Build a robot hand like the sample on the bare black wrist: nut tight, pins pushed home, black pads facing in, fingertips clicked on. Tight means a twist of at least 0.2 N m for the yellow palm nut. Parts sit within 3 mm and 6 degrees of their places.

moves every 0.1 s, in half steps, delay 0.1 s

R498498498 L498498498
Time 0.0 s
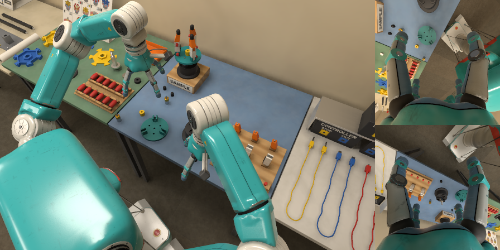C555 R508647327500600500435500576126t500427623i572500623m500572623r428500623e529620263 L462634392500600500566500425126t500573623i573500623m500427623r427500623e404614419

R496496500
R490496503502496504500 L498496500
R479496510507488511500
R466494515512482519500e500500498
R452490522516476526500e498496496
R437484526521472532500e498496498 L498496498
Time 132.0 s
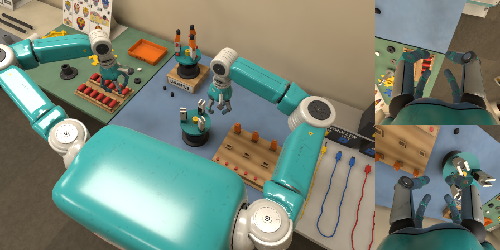C555 R528675396500600500435500576045t500471623i529500623m500530623r471500623e581630348 L423674425500600501548501412044t500529623i529500623m500471623r471500623e360613390

R594558529502464498500
R572570523502472498500
R547578515500482498500
R522580506500490500500
R508578501e502536496
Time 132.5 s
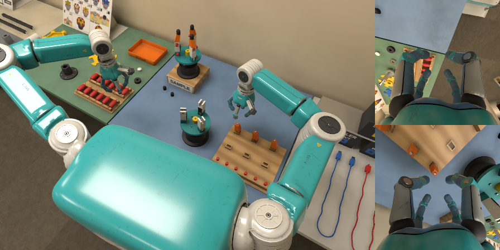C555 R550693403500600500417500555045t500471623i530500623m500530623r471500623e589641343 L423674425500600501548501412044t500529623i529500623m500471623r471500623e360613390

R502560500
R500538500
R498516498
hold
R498496498
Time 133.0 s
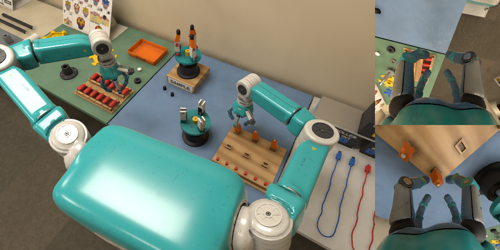C555 R551708403500600500416500554045t500471623i530500623m500530623r471500623e589648342 L423674425500600501548501412044t500529623i529500623m500471623r471500623e360613390

hold
hold
R500508500
R500522500502504498500
R498536500
R498542500t500504500i496500500m500496500r504500500
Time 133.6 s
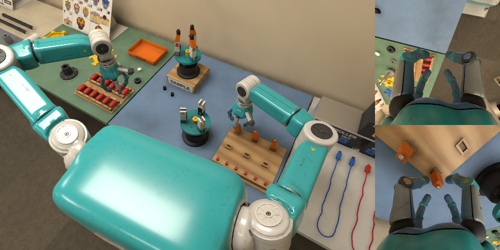C555 R552711404500600500416500555045t500471623i530500623m500530623r471500623e589649342 L423674425500600501548501412044t500529623i529500623m500471623r471500623e360613390

R500536500t500512500i488500500m500489500r512500500
R500524500m500489500r512500500
R500510498t500506500i494500500m500494500r506500500
Rt500506497i490500496m500490496r511500495
Rt500503500i497500500m500497500r503500500
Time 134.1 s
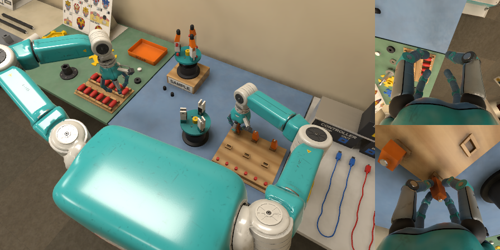C555 R551719404501600501417500555025t500482623i520500623m500520623r481500624e588654342 L423674425500600501548501412044t500529623i529500623m500471623r471500623e360613390

Rt500505498i492500497m500492497r508500497
Rt500512494i483500491m500483491r518500491
Rt500520487i473500481m500472481r528500480
Rt500517490i476500485m500476485r524500484
Rt500515491i478500486m500478486r522500485
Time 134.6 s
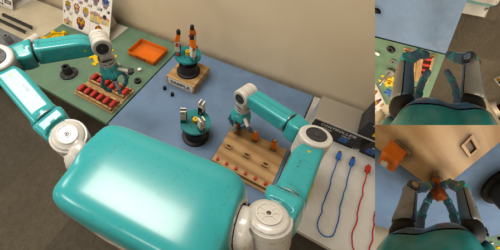C555 R552720404501600501417500555016t500485621i515500621m500515621r486500622e588654342 L423674425500600501548501412044t500529623i529500623m500471623r471500623e360613390

R498492500i479500487m500479487r522500486
R498478500
R498460500
R496436498500502500500
R494420497500508500500
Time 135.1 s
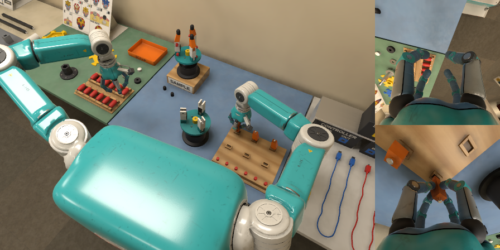C555 R551716404501600501417500555016t500485621i515500621m500515621r486500621e588652342 L423674425500600501548501412044t500529623i529500623m500471623r471500623e360613390

R482412496500524500500
R468412497498542500500e489452513
R450426497498560502500e480458516
R440444496500574500500
R436456494500580500500
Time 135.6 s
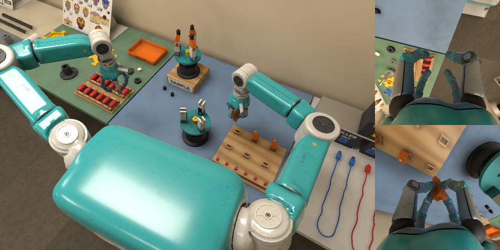C555 R545695404500600500437500578016t500486621i515500621m500515621r486500621e586641345 L423674425500600501548501412044t500529623i529500623m500471623r471500623e360613390

R436462494498582500500
R436462496498582500500
R436462496500584500500
R436462496500584502500
R436460496500582502500e458472520
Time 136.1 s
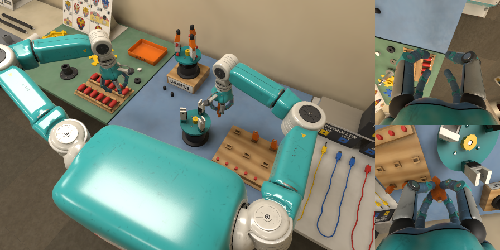C555 R529685403501600500501500600016t500486621i515500621m500515621r486500621e576636351 L423674425500600501548501412044t500529623i529500623m500471623r471500623e360613390

R436462496500582500500
R436462496500582500500
R436460496500582500500
R436462494500584500500
R436462494500584500500
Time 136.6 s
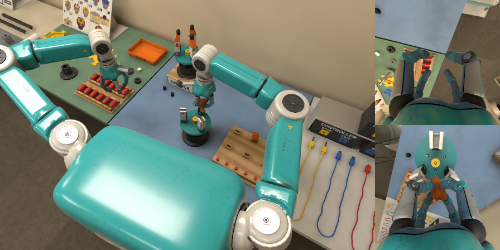C555 R510675403500600500576500565016t500486621i515500621m500515621r486500621e564630356 L423674425500600501548501412044t500529623i529500623m500471623r471500623e360614390

R438464496500580500500
R444476497500572500500
R454490496500560500500
R472508497500536500500
R490520499500514500500
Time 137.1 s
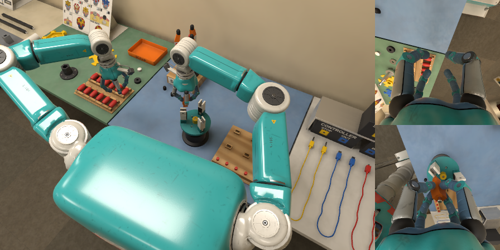C555 R494668402500600500600500501016t500486621i515500621m500515621r486500621e550625358 L423674425500600501548501412044t500529623i529500623m500471623r471500623e360614390

R498514498
R500502498
hold
hold
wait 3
R500498498502502502500
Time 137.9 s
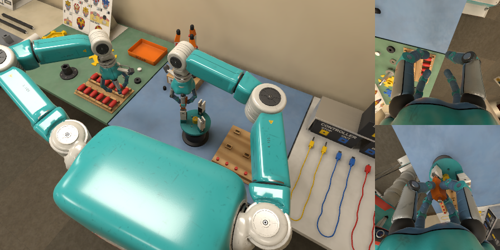C555 R493671402500600500600500495016t500486621i515500621m500515621r486500621e550627359 L423674425500600501548501412044t500529623i529500623m500471623r471500623e360614390

R500502498
R500504498
R498508498i479499487r523499485
R498510498
R498512498e504500498
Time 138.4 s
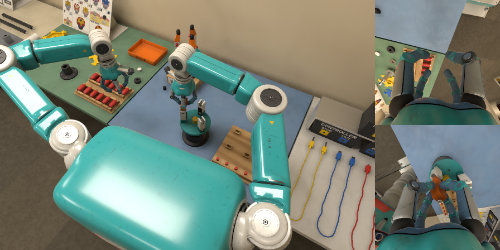C555 R493674402499600501600501494016t500486621i515500621m500515621r487500621e551628359 L423674425500600501548501412044t500529623i529500623m500471623r471500623e360614390

R498520498
R500528498
R500524498
R500510500
hold
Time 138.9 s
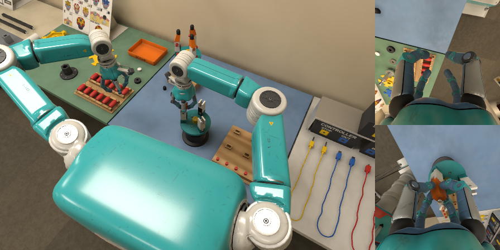C555 R493680402499600501600501494016t500486621i515500621m500515621r487500621e551630359 L423674425500600501548501412044t500529623i529500623m500471623r471500623e360613390

hold
R500500498
hold
Rt500511494i483499491m500483491r518499489
R500498498t500504498i494500497m500494497r507500497
Rt500499500i501500500m500501500r499500500
Rt500498500i502500500m500502500r498500500
R500496500t500497500i503500500m500503500r497500500
R504488500t500496500i504500500m500504500r496500500
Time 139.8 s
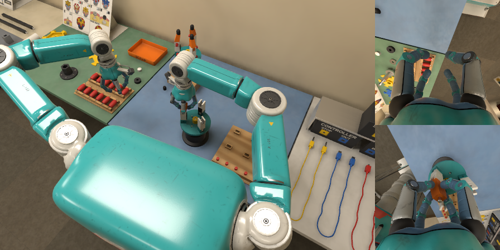C555 R493680402499600501600501494020t500483621i517500621m500517621r484500622e551631359 L423674425500600501548501412044t500529623i529500623m500471623r471500623e360613390

R506478499t500488501i511500501m500511501r487500501
R506464499
R504454498t500492501i509500501m500508501
R502450498m500505501
R506450497
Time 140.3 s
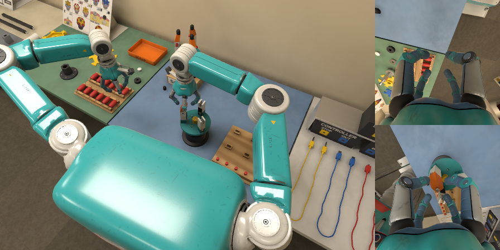C555 R494673402499600501600501494042t500472622i527500622m500527622r473500623e552627359 L423674425500600501548501412044t500529623i529500623m500471623r471500623e360613390

R529446495500490500500i501500501
R555446493500478500500r499500500
R585476490502464500500
R608512486500454500500
R620532485500452498500e602524466
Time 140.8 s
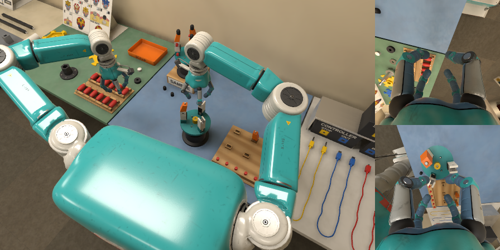C555 R509663400499600501599501515045t500471623i530500623m500529623r471500623e561623356 L423674425500600501548501412044t500529623i529500623m500471623r471500623e360613390

R620534485500452498500
R618534483500452500500
R618534483500452500500
R620534485500450498500
R618536487500450498500
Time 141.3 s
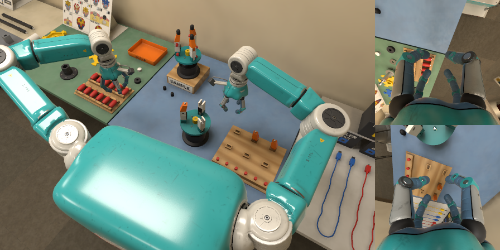C555 R538672396499600501585500553045t500471623i529500623m500529623r470500623e587631344 L423674425500600501548501412044t500529623i529500623m500471623r471500623e360614390

R610544486500454498500
R600554487500458498500
R575568491500468498500e534530461
R549580495500480500500e521534474
R522586496500490500500
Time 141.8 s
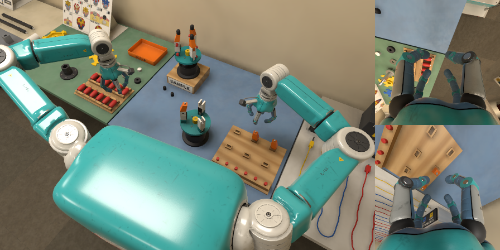C555 R566687393500600500557500582045t500471623i529500623m500529623r470500623e602639330 L423674425500600501548501412044t500529623i529500623m500471623r471500623e360613390

R508584497
R500564498
R498540500
R498516500
hold
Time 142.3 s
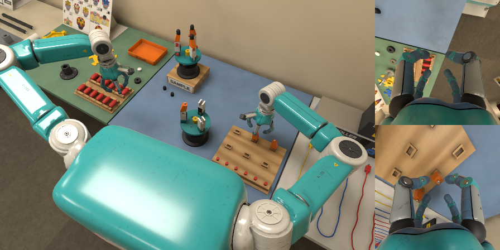C555 R570708392500600500554500584045t500471623i529500623m500529623r470500623e603649328 L423674425500600501548501412044t500529623i529500623m500471623r471500623e360613390

hold
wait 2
R500508498
R500524500500502500500
R498538500
R498542498t500503500i495500499m500496500r503500500
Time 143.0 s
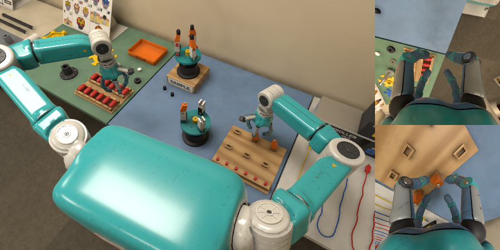C555 R570712392500600500554500584045t500471623i529500623m500529623r470500623e602651328 L423674425500600501548501412044t500529623i529500623m500471623r471500623e360613390

R500536498t500511500i487500499m500488500r511500500
R500524498t500511500i488500500
R500510498t500510500i493500500m500492500r511500500
Rt500505498i491500497m500491497r509500497
Rt500502500i497500500m500497500r502500500
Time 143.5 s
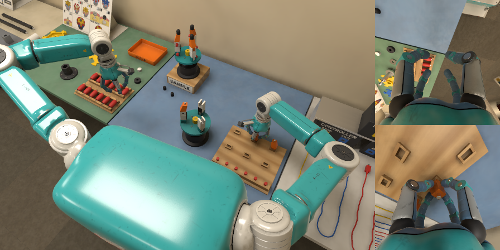C555 R570719392500600500554500584022t500483623i518500623m500519623r481500623e601655328 L423674425500600501548501412044t500529623i529500623m500471623r471500623e360613390

Rt500504498i493500497m500493497r506500497
Rt500510495i484500492m500485492r515500492
Rt500515492i479500487m500479487r521500488
Rt500512493i481500489m500482489r519500490
R498496500t500512494m500482490
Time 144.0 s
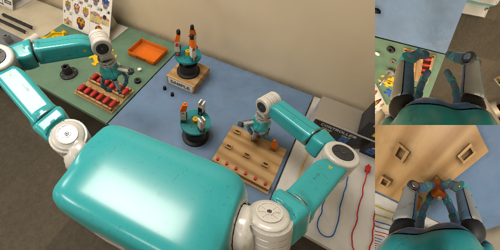C555 R570719392500600500554500584015t500486621i514500622m500514621r485500621e601655328 L423674425500600501548501412044t500529623i529500623m500471623r471500623e360613390

R498494500
R498478500
R498458500
R496434500500496500500
R490416501500492500500e503454506
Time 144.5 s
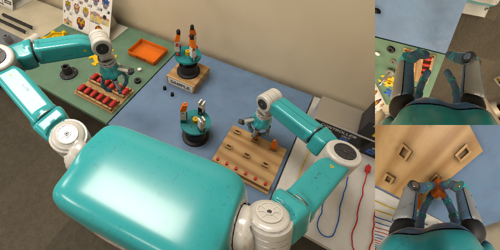C555 R570714392500600500554500584015t500486622i514500622m500514621r485500622e602654328 L423674425500600501548501412044t500529623i529500623m500471623r471500623e360613390

R475410506500482500500i483500491m500483491r517500491
R457412510500468500500t500511494m500484491
R430418517500448500500i484500491r516500491
R411426524500434500500
R401436527500426500500t500510495m500485492
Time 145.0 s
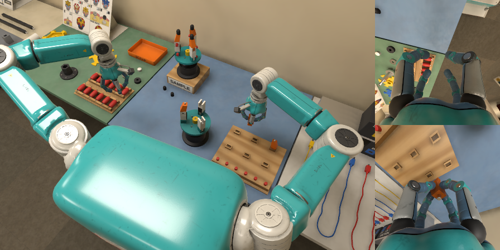C555 R557691396500600500525500597015t500486622i514500622m500514621r485500622e598642334 L423674425500600501548501412044t500529623i529500623m500471623r471500623e360613390

R397440528500422500500
R397440528500422500500
R397440528502422500500i485500492r515500492
R397442528502422500500m500486493e411460546
R397444526502424500500
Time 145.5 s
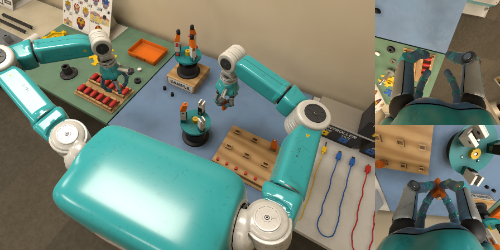C555 R530676405500600500454500589015t500486622i514500622m500514622r485500622e579634350 L423674425500600501548501412044t500529623i529500623m500471623r471500623e360613390

R407456523502430498500
R422472519500440500500t500509495i486500492r514500492
R453496512500464500500
R482516504502486500500
R498516500
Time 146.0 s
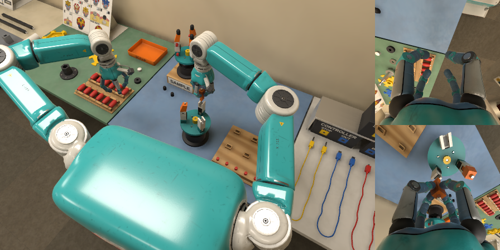C555 R510669410500600500416500555015t500486622i514500622m500515622r485500622e558628357 L423674425500600501548501412044t500529623i529500623m500471623r471500623e360613390

hold
R500496498500500500500
hold
hold
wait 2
R498498500504500498500
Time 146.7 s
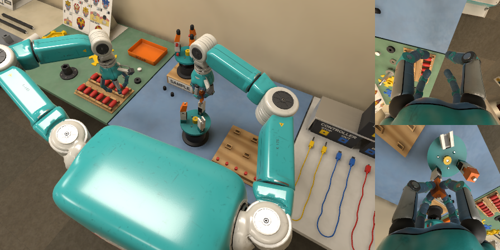C555 R510671410500600500416500554015t500486622i514500622m500515622r485500622e558629358 L423674425500600501548501412044t500529623i529500623m500471623r471500623e360613390

R500498500506500497500
R500498500
R500500500504500498500
R498504500
R500506498
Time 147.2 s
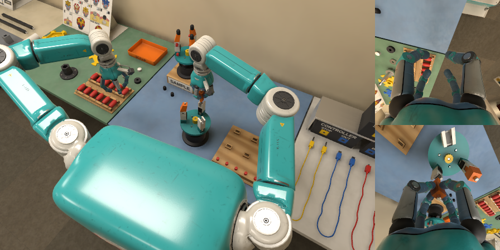C555 R510672411502600504416499554015t500486622i514500622m500515622r485500622e559629357 L423674425500600501548501412044t500529623i529500623m500471623r471500623e360613390

R500508498
R500512498
R498522498
R498528498
R500522498
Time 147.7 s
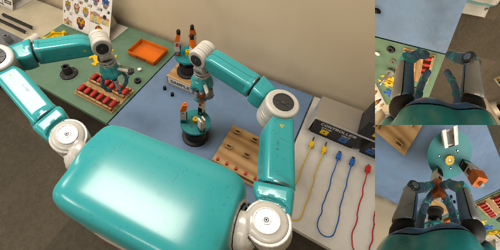C555 R510677411502600504416499554015t500486622i514500622m500515622r485500622e559632357 L423674425500600501548501412044t500529623i529500623m500471623r471500623e360613390

R500510498
hold
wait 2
Rt500505498i493500497m500492497r508500497
R500496500t500500501i499500500m500499500r501500500
Rt500498500i501500500m500501500r499500500
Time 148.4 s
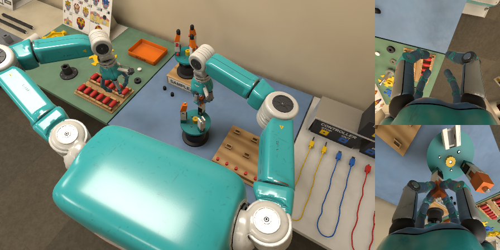C555 R510680411502600504416499554015t500486622i515500622m500515622r485500622e560634358 L423674425500600501548501412044t500529623i529500623m500471623r471500623e360613390

R498496498t500497500i502500500m500503500r497500500
R496488496t500496499i503500499m500504499r496500499
R497478494t500492500i509500500m500509500r491500500
R497464494t500489501i512500501m500511501r489500501
R497454494m500510501
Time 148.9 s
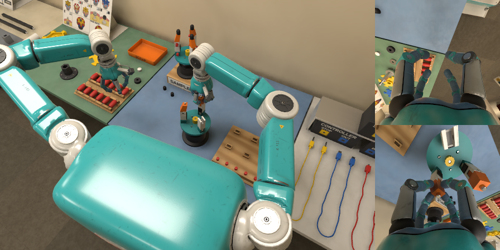C555 R510678410502600504416499554026t500480622i519500622m500519622r480500622e560633358 L423674425500600501548501412044t500529623i529500623m500471623r471500623e360613390

R498452496e496470498
R506456497t500497500e502472496
R531460487i502500500r498500500e527480491
R558468477e556488481
R585492468e581504472
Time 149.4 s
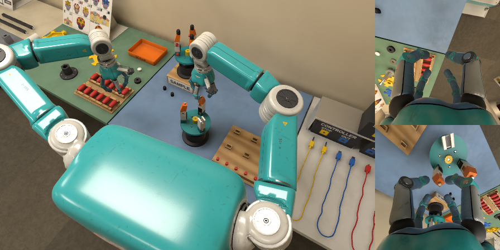C555 R512667409502600504416499554045t500471623i529500623m500529623r471500623e562626356 L423674425500600501548501412044t500529623i529500623m500471623r471500623e360613390

R600512463498500500500e594514461
R606522462
R606522460498500502500
R606524460
R606524462498498500500
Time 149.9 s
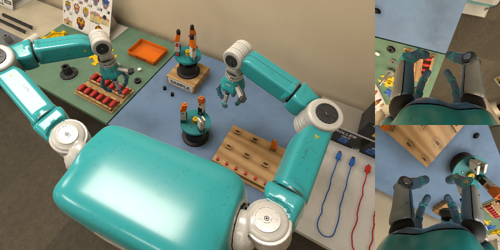C555 R539670399501600503416499554045t500470623i530500623m500529623r470500623e586630345 L423674425500600501548501412044t500529623i529500623m500471623r471500623e360614390

R606522462498498500500
R606522462498500500500
R606524460498500500500
R604526462498500500500e549506432
R596536465498500500500
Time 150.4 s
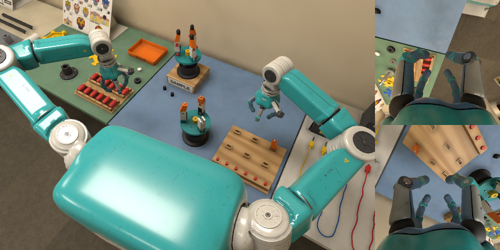C555 R568677388501600502416500554045t500470623i530500623m500529623r470500623e605635326 L423674425500600501548501412044t500529623i529500623m500471623r471500623e360614390

R581552470498500502500
R558568479
R533578487
R515578493
R504574498
